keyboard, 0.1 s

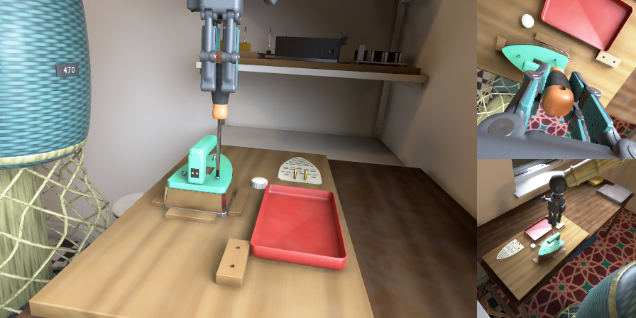R -26 42 525, 0 100 0, -6 0 -100, 31. Camera 280, 2 31 95, 100 -5 0

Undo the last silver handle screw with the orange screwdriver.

> d1 q12 x5
